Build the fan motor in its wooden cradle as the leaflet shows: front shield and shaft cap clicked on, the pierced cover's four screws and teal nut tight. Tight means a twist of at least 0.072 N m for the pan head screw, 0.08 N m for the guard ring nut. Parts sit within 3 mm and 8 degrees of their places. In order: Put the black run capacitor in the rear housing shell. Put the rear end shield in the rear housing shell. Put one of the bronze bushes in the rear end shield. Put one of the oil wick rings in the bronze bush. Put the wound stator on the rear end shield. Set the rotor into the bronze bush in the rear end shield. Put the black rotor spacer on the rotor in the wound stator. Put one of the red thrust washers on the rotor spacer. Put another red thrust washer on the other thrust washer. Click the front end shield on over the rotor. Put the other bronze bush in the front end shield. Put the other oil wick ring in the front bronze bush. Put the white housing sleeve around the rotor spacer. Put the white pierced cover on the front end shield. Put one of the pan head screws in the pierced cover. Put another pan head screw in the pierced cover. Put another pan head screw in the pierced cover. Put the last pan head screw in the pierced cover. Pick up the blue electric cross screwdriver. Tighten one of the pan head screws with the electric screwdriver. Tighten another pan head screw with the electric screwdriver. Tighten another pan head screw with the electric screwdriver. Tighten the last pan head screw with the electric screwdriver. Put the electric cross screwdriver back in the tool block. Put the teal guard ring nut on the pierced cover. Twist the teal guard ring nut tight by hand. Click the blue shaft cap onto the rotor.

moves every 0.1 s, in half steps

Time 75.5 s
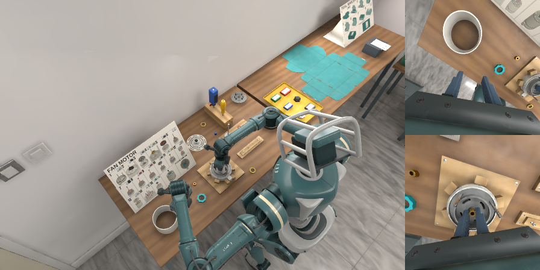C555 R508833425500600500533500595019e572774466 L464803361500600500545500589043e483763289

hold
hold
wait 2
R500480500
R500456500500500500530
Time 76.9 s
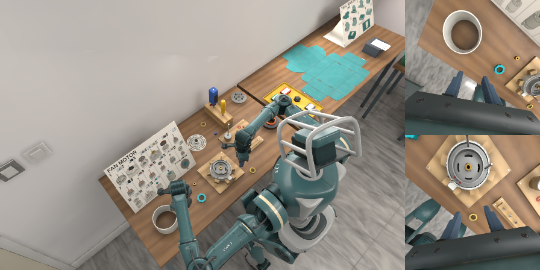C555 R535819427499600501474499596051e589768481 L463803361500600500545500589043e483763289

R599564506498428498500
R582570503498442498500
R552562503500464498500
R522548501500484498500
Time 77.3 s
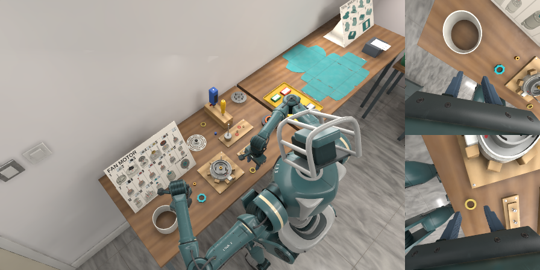C555 R552833428500600500436500577051e601774486 L464803361500600500545500589043e483763289

R504528500
R500510500500498500500
hold
hold
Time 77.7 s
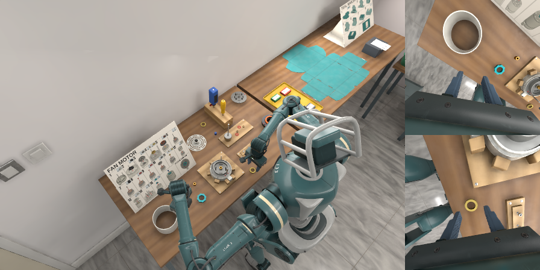C555 R553836428500600500434500575051e601776486 L463803361500600500545500589043e483763289

hold
hold
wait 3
R498518496
R498534492
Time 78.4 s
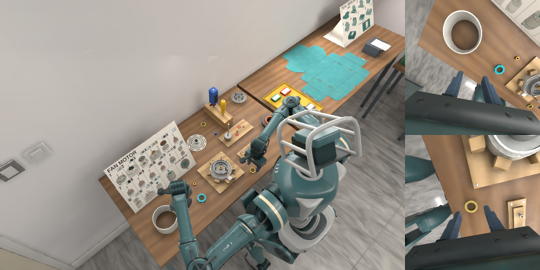C555 R552839428500600500434500575051e601777486 L464803361500600500545500589043e483763289

R500540494
R500534498
R500522500500502500500
R500512500
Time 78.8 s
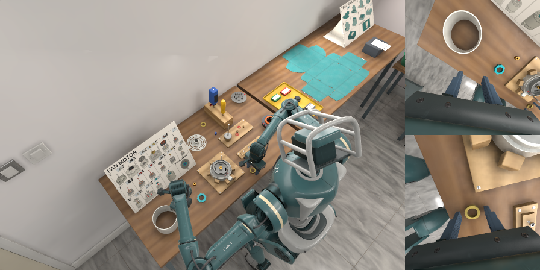C555 R552845427500600500435500576051e601781485 L463803361500600500545500589043e483763289

hold
R500502500
R500500500500500500460
R500500500500500500460
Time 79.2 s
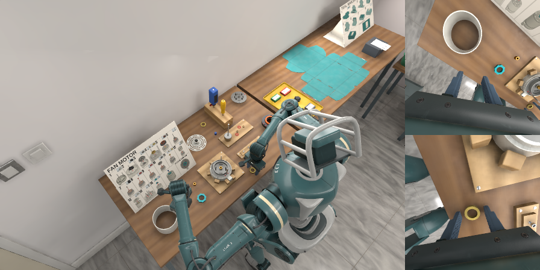C555 R552845427500600500435500576046e601781485 L463803361500600500545500589043e483763289

R500500500500500500460
R500500500500500500460
R500500500500500500467
hold
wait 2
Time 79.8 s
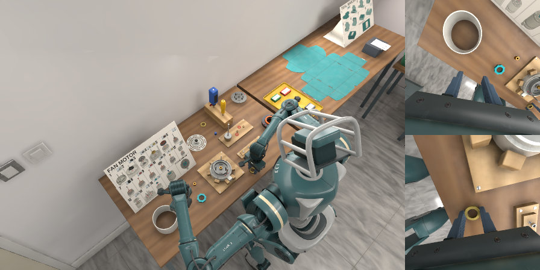C555 R552845427500600500435500576032e601781485 L463803361500600500545500589043e483763289

R500478500
R496452500
R484420499
R466400498
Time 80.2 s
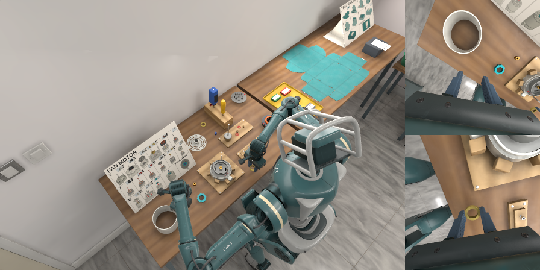C555 R551836427500600500435500576032e600776485 L464803361500600500545500589043e483763289

R440396495
R414406495
R391426494
R377446493
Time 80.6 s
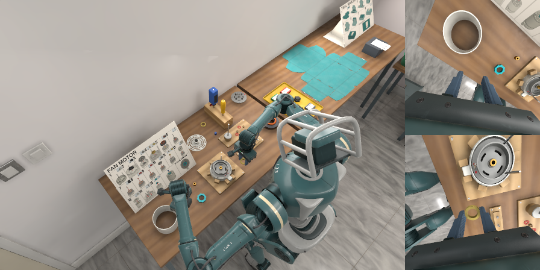C555 R534816426501600500435501576032e587766480 L464803361500600500545500589043e483763289

R371472493
R376500495
R410548497
R452586501
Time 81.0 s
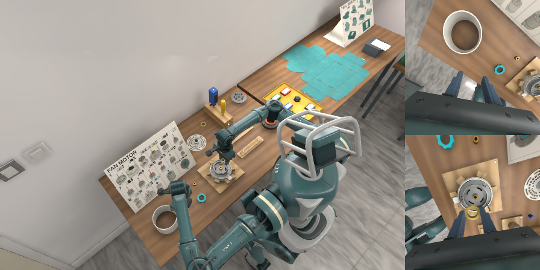C555 R510816425502600500435501576032e572765468 L463803360500600500545500589043e483763289

R482586503
R496562502
R500532500
R500512500500500502500
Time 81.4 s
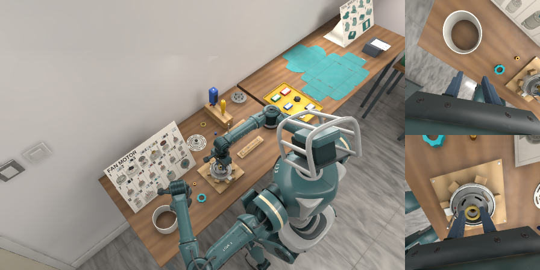C555 R508829425501600500435500576032e571771466 L463803361500600500545500589043e483763289

hold
hold
hold
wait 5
R500504502
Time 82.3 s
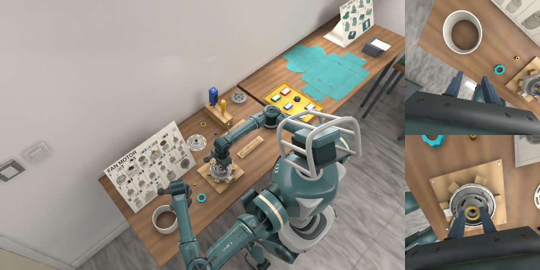C555 R508830425500600500435500576032e572771467 L463803361500600500545500589043e483763289

R500508502
R500510502498500498500
R500510500
R500512500
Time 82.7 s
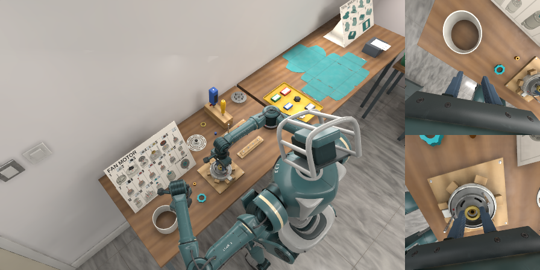C555 R508832425501600499435501576032e572772467 L463803361500600500545500589043e483763289

R500512500
R500510500
R500510500
R500510500
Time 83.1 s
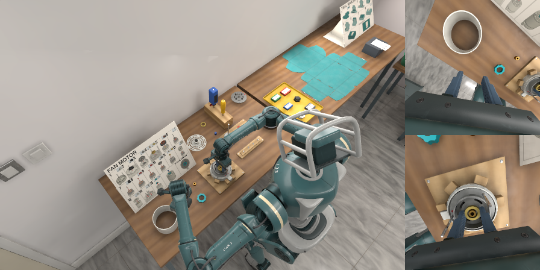C555 R508834425501600499435501576032e572774466 L463803361500600500545500589043e483763289

R500510500
R500506500
hold
hold
R500502500500500500510
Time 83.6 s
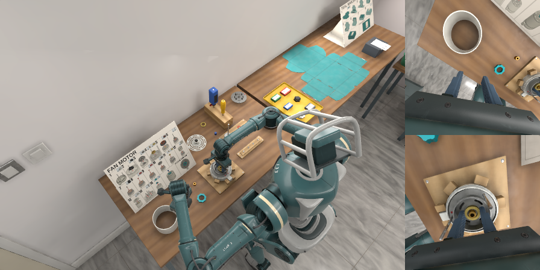C555 R508835425501600499435501576032e572774466 L463803361500600500545500589043e483763289

R500502500500500500505
hold
hold
hold
hold
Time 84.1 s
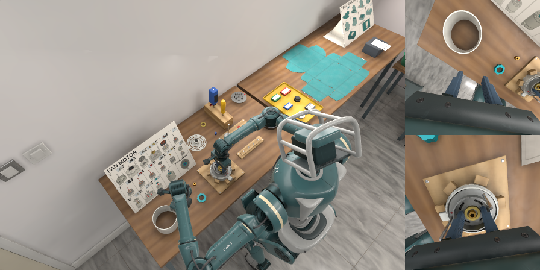C555 R508835425501600499435501576037e572774466 L463803361500600500545500589043e483763289

R500480500
R500456500
R500424500
R504406504500500500540
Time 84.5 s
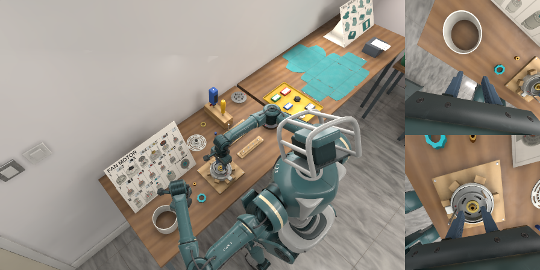C555 R508824425500600499435501576037e572770467 L463803361500600500545500589043e483763289

R530414528500500500540
R557440559500498500540
R577466582500498500539
R585486589500498500500
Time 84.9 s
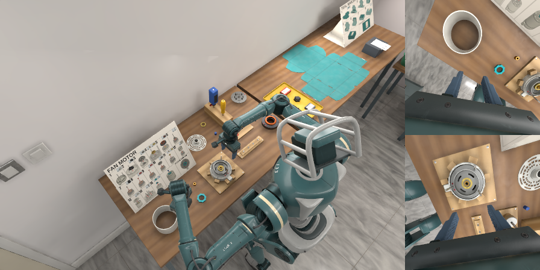C555 R520812438500600499434500575071e582763477 L463803361500600500545500589043e483763289

R587496591500496500500
R589500591500496498500
R589504591500496498500
R589506593500496498500
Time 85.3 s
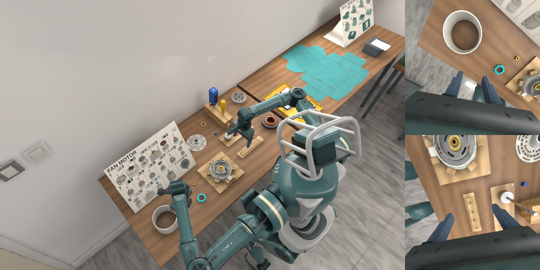C555 R539812457500600499432500573088e605763489 L463803361500600500545500589043e483763289

R589508593
R587510591500496500500
R587510591502496500500
R587512591502496498500
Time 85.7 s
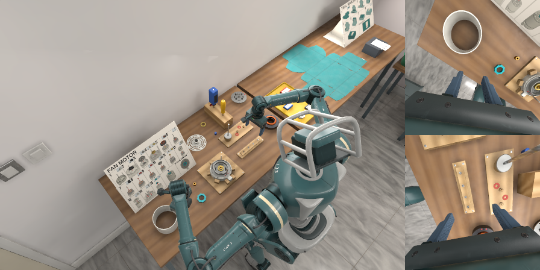C555 R555814475499600500430500572088e629765492 L463803361500600500545500589043e483763289

R587514591
R587516591500496500500e595498485
R585518591e587494481 Le500498500
R585524589502498500500
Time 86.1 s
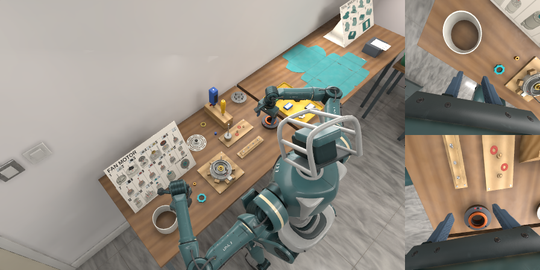C555 R576818496500600500428500570088e650764489 L464803361500600500545500589043e483762289

R577530582502498500500
R568534572
R545540546
R519538519
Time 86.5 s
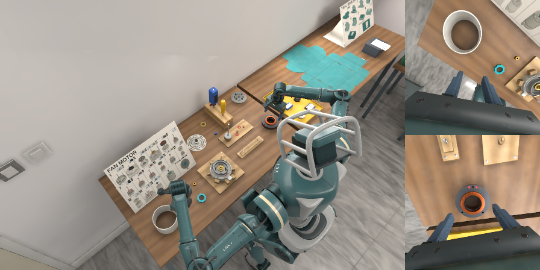C555 R588825508500600500428500569088e660766486 L464803361500600500545500589043e483763289

R502522504
R500508500
R500500500500498500500
R500500500
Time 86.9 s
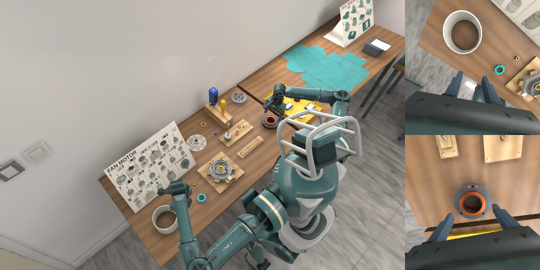C555 R588828509500600500427500568088e660767485 L463803361500600500545500589043e483763289

hold
hold
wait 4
R496518496
R492538494500498498500
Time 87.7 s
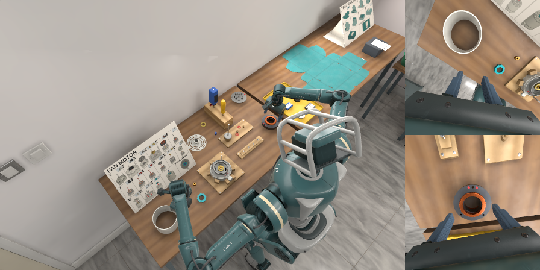C555 R588830508500600500427500568088e660767486 L464803360500600500545500589043e483763289

R494546496
R498540498
R500528500
R500516500
